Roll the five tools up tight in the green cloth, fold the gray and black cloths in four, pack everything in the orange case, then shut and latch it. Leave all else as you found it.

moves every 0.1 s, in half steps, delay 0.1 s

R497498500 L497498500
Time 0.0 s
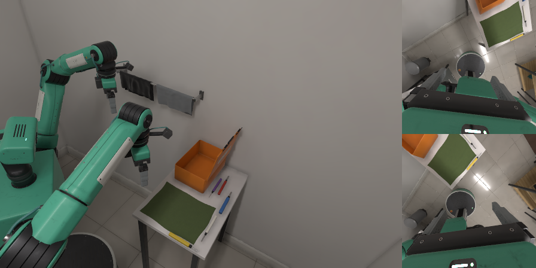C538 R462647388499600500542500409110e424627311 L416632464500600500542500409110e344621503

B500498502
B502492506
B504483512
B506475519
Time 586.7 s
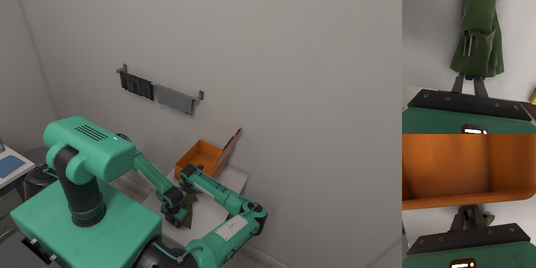C538 R511762459511597522590500457024e565690379 L491760413503600506588500453024e416689464

hold
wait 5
L499498499500500500494
hold
L499498499501500499494
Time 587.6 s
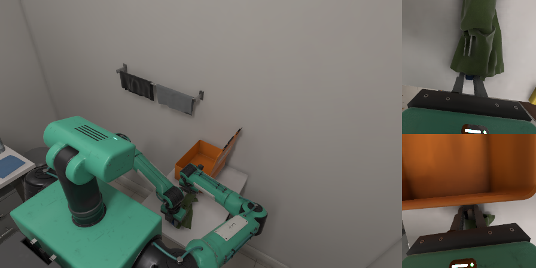C538 R511762459511597522590500457024e565690379 L491760413503600506588500453018e416689464

hold
R499498499501500499494 L499498499501500501494
hold
R499498499500500500495
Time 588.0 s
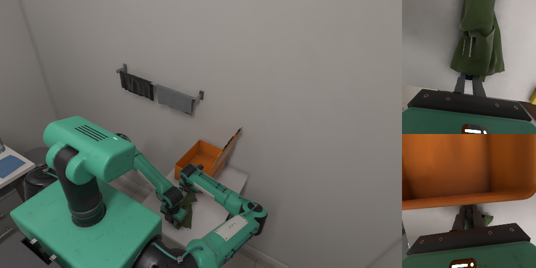C538 R511762459511597522590500457014e565690379 L491760413503600507588500453017e417689464

hold
hold
hold
hold
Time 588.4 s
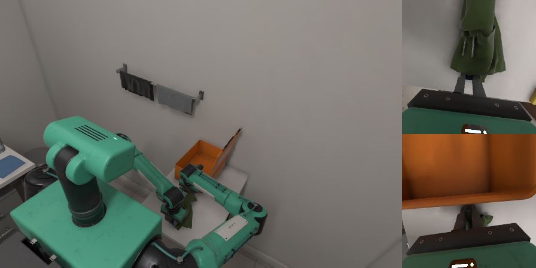C538 R510762459511597522590500457013e565690379 L491760413503600507588501453017e417689464

hold
hold
hold
hold
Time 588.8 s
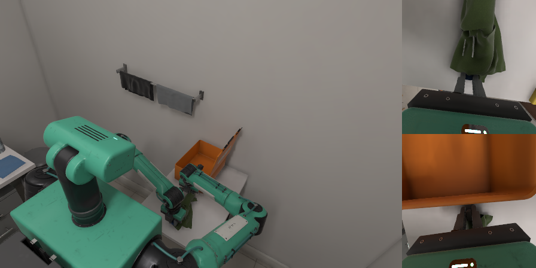C538 R511762459511597522590500457013e565690379 L491760413503600507588501453017e417689464

hold
hold
L497498494
L496498490
L493498487
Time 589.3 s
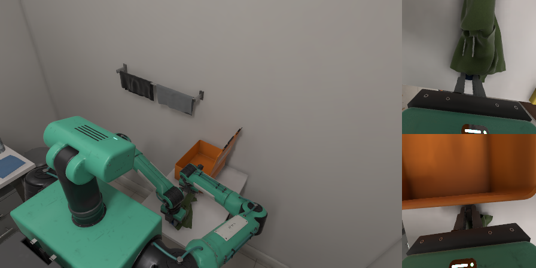C538 R511762459511597522590500457013e565690379 L491760413503600507588501453017e417689464

L493498487
L494498489
L494498489499500499500
L493498487
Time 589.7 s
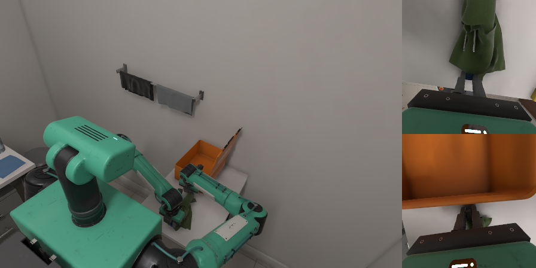C538 R511762459511597522590500457013e565690379 L489760411503600507588501453017e417689464

L493498487
L494498489
L494498489
L493498487
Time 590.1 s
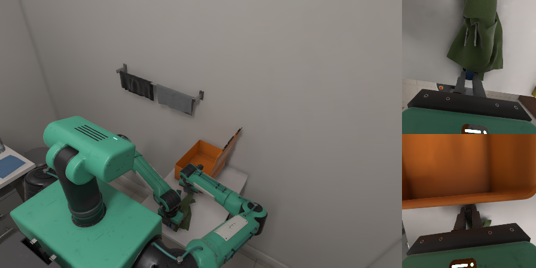C538 R511762459511597522590500457013e565690379 L488760409503600506588500453017e417690464

L493496487
L493496487
L494498489
L494498489
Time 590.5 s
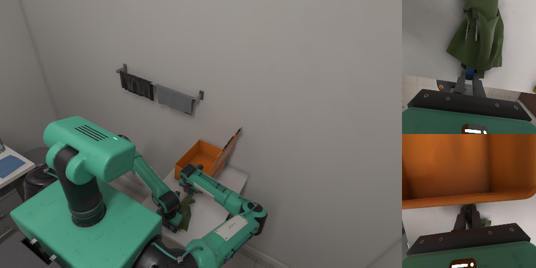C538 R511762459511597522590500457013e565690379 L487760406503600506588500453017e417691464

L493498487
L493498487
L493498487
L494496489500502500500
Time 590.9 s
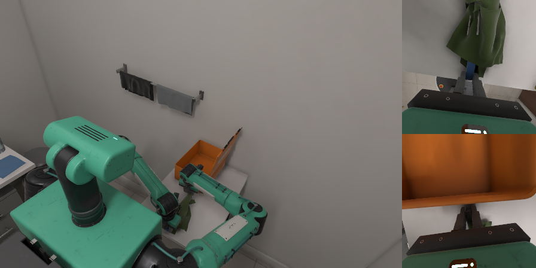C538 R510762459511597522590500457013e565690379 L486760404503600506588500453017e418691463

L496498490
L497498494
hold
hold
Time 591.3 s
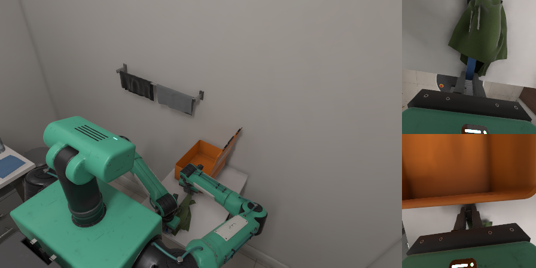C538 R510762459511597522590500457013e565690379 L485760403503600506588500453017e418691463

hold
hold
hold
hold
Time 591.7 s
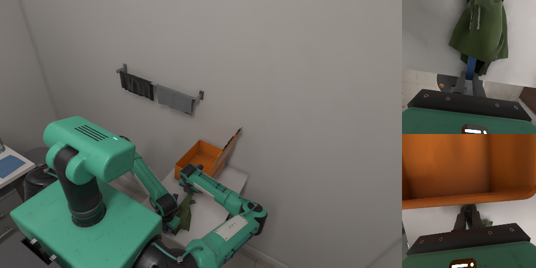C538 R511762459511597522590500457013e565690379 L485759403503600506588500453017e418691463

hold
hold
hold
hold
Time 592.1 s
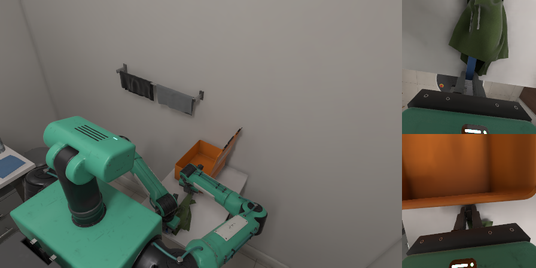C538 R511762459511597522590500457013e565690379 L485759403503600506588500453017e418691463

hold
L498498496
L496498493
L494498492
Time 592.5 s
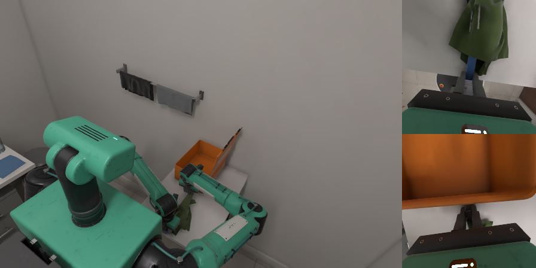C538 R511762459511597522590500457013e565690379 L485759402503600506588500453017e418691463

L494498489
L494498489
L494498489
L494498489
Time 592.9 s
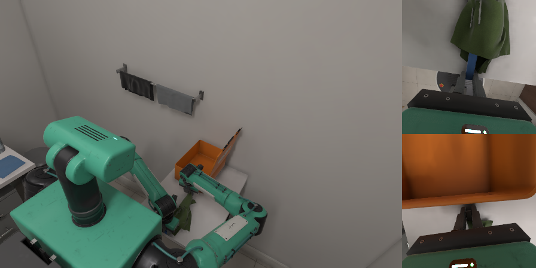C538 R510762459511597522590500457013e565690379 L484759401503600506588500453017e419692463

L494498489
L494498489
L494498489
L494498489
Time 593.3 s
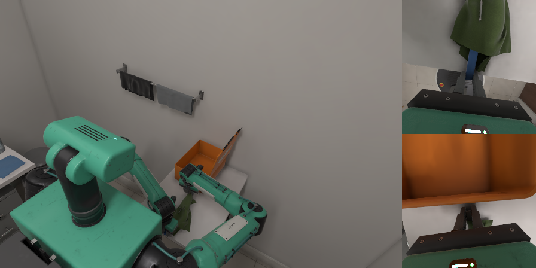C538 R510762459511597522590499457013e565690379 L483759399503600507588500453017e419692462

R499498499500500500500 L499498499500500500500
hold
R499498499500500500504
R499498499
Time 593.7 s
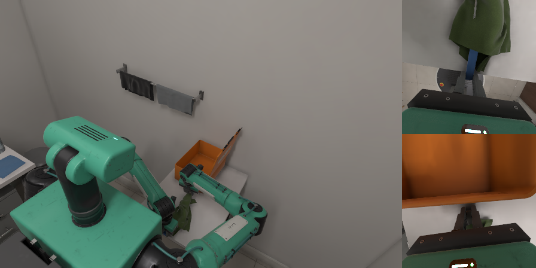C538 R510762459511597521590500457013e565690379 L483759399503600506588500453017e419692462

hold
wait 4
L498500496
L496500490
L494498489
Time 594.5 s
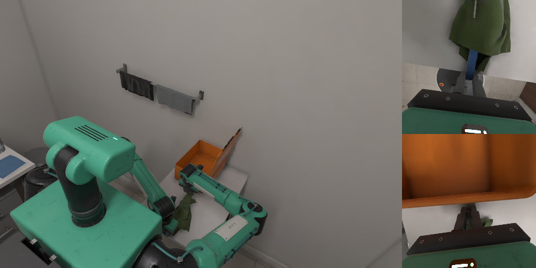C538 R510762459511597521590500457013e565690379 L483759399503600506588500453017e419692462

L494498489
L493498487
L493498487
L493498487
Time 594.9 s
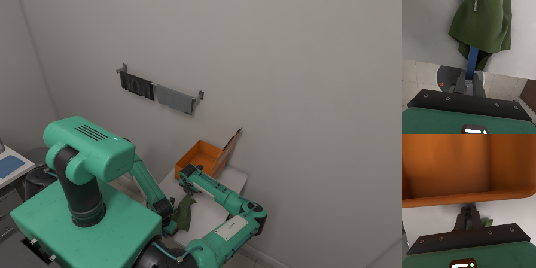C538 R510762459511597521590500457013e565690379 L482759397503600507588500453017e420693462

L493498487
L494498489
L494498489
L493498487
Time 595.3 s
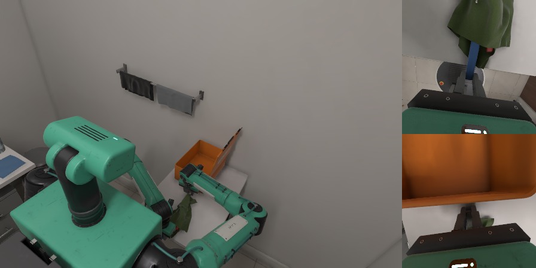C538 R510762459511597521590500457013e565690379 L481759395504600507588500453017e421694461

L493500487
L493500487
L493498487
L493498487
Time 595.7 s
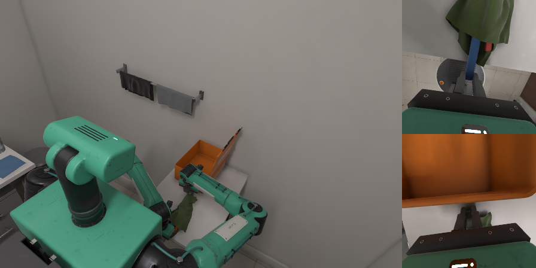C538 R510762459511597521590500457013e565690379 L480759393504600507588500453017e421695461

L493498487
L494498489
L494500489
L493500487
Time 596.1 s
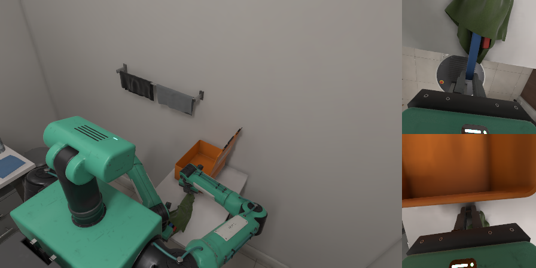C538 R510762459511597521590500457013e565690379 L479759390504600507588500453017e422695460

L491498486
L491498486
L493498487
L494498489
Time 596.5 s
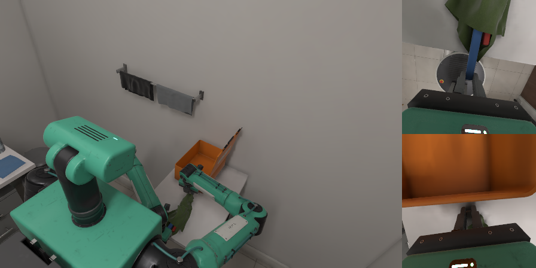C538 R510762459511597521590500457013e565690379 L478759388504600507588500453017e423696459

R499498499500500500500 L500500500500500500500
hold
hold
R500498500
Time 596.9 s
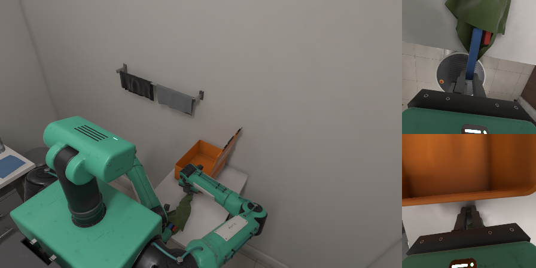C538 R510762459510597521590500457013e565690379 L478759388504600507588500453017e423696459

hold
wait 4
L498498496497500500500
L496498493
L493498490
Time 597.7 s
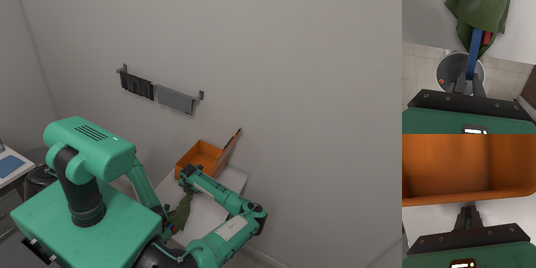C538 R510762459510597521590500457013e565690379 L478759388504600506588500453017e423696459

L493498487
L493498485499500501500
L491498483
L491498486
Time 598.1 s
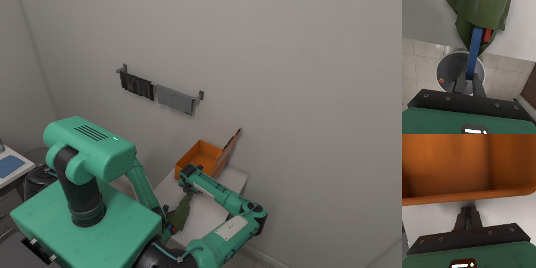C538 R510762458510597521590500457013e565690379 L477759386504600507588500453017e424697459

L491498486
L493498487
L494498489
L493498490
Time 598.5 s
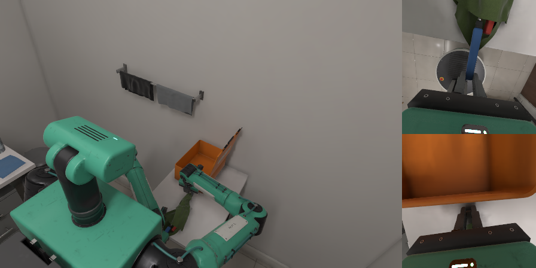C538 R510762459511597521590500457013e565690379 L475759383503600506588500453017e424698458

L493498490
L494498489500500500500
L494498489
L494498489
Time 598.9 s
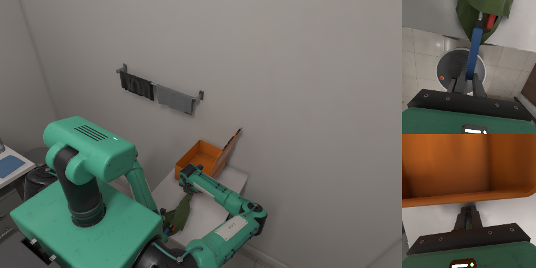C538 R510762459510597521590500457013e565690379 L474759381503600505588500453017e425699457

L494498489
L493498490
hold
hold
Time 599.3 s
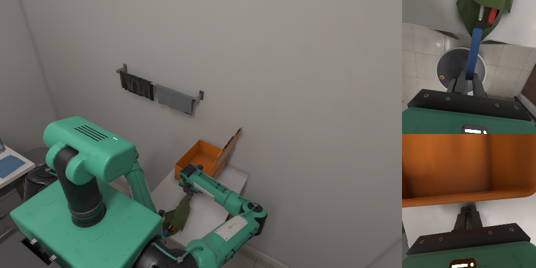C538 R510762459510597521590500457013e565690379 L473759380503600506588500453017e426699457

L497500494
L492498479
L486494465
L483494457
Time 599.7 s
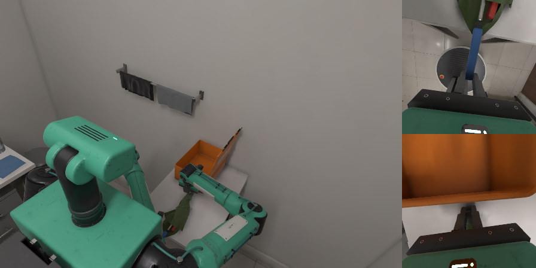C538 R510762459511597521590500457013e565690379 L472759377503600505588500453017e427700456

L491494458501500501500
L523488464
L557480469
L573478470
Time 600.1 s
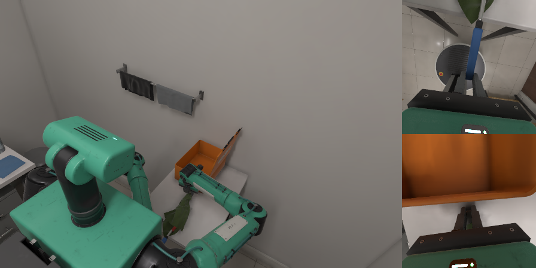C538 R510762459511597521590499457013e565690379 L474757368503600506588501453017e435703450

L574480474
L576488495e532492481
L580496518
L578498528
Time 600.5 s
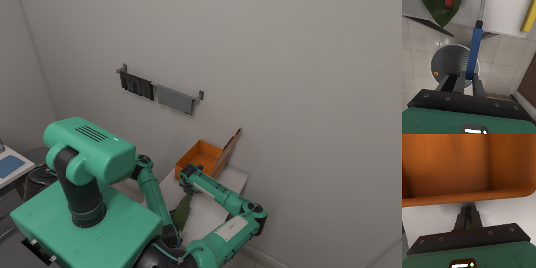C538 R510762459510597521590500457013e565690379 L491754366502600506588501453017e446701443

L580498529
L581500528
L578500528
L559504534
